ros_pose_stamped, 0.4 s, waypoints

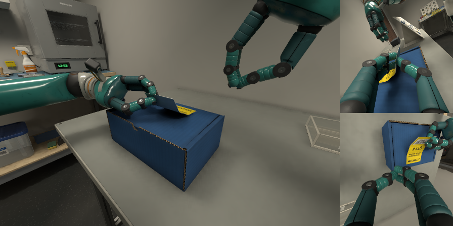R 399 176 1029, -9 41 -91, -19 89 42, 0, tips 0 -5 144, 12 3 146, -12 5 146. L 303 309 981, 43 -90 -3, -76 -35 -55, 0, tips 0 7 145, 12 -6 146, -12 -5 147. Base. Head 51 24. Camera 166 72 1067, 57 71 -41, 78 -62 0
right_pose: {position: {x: 0.3990, y: 0.1757, z: 1.0294}, orientation: {x: 0.101, y: -0.971, z: -0.214, w: 0.023}}
right_gripper: {position: 0.0000}
right_thumb: {thumb_x: 0.0000, thumb_y: -0.0049, thumb_z: 0.1444}
right_index: {index_x: 0.0115, index_y: 0.0033, index_z: 0.1465}
right_middle: {middle_x: -0.0115, middle_y: 0.0047, middle_z: 0.1458}
left_pose: {position: {x: 0.3027, y: 0.3089, z: 0.9811}, orientation: {x: 0.473, y: -0.540, z: 0.671, w: 0.186}}
left_gripper: {position: 0.0000}
left_thumb: {thumb_x: 0.0000, thumb_y: 0.0068, thumb_z: 0.1449}
left_index: {index_x: 0.0115, index_y: -0.0056, index_z: 0.1464}
left_middle: {middle_x: -0.0115, middle_y: -0.0051, middle_z: 0.1468}
base: {forward: 0.0000, left: 0.0000, turn_left: 0.000}
head: {pan: 0.898, tilt: 0.420}

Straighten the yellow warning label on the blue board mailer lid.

right_thumb: {thumb_x: 0.0000, thumb_y: -0.0033, thumb_z: 0.1436}
right_index: {index_x: 0.0115, index_y: 0.0010, index_z: 0.1460}
right_middle: {middle_x: -0.0115, middle_y: 0.0043, middle_z: 0.1450}
left_pose: {position: {x: 0.3027, y: 0.3094, z: 0.9726}, orientation: {x: 0.495, y: -0.546, z: 0.633, w: 0.236}}
left_thumb: {thumb_x: 0.0000, thumb_y: -0.0075, thumb_z: 0.1380}
left_index: {index_x: 0.0115, index_y: 0.0062, index_z: 0.1411}
left_middle: {middle_x: -0.0115, middle_y: 0.0088, middle_z: 0.1399}
base: {forward: 0.0001, left: -0.0001, turn_left: 0.000}
